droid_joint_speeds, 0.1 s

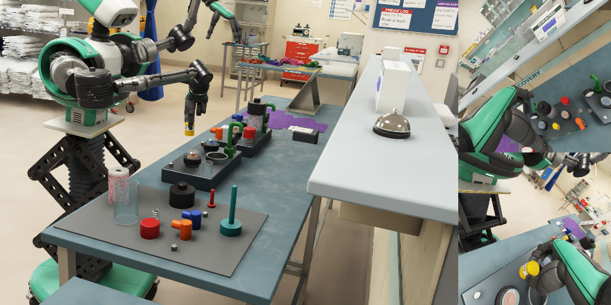R joints 94 50 -82 103 122 -77 -60, 415 -92 177, 0 0 -100, -36 93 0, 24, tips 15 28 124, 24 67 125, 6 67 125, -10 42 56, -22 42 51. L joints 117 60 -59 107 87 -109 44, 427 252 447, 0 1 -100, -100 0 0, 96, tips 15 12 123, 21 -106 124, 4 -106 125, -13 -107 122, -28 -104 102. Torso joints 272. Base. Camera 818 -1459 575, -18 93 -33, 97 21 8

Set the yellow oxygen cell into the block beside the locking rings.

[-0.22, -0.48, -0.06, -0.36, -0.11, -0.04, -0.39, 0.90, 0.000, 0.000, 0.000, 0.000, 0.000, 0.000, 0.000, 0.000, 0.000, 0.000, 0.000, 0.000, 0.000, 0.000, 0.000, 0.00, -0.01, 0.00, 0.00, 0.00, 0.00, 0.01, 0.00, 0.000, 0.000, 0.000, 0.000, 0.000, 0.000, 0.000, 0.000, 0.000, 0.000, 0.000, 0.000, 0.000, 0.000, 0.000, 0.000, 0.000, 0.000, 0.00]
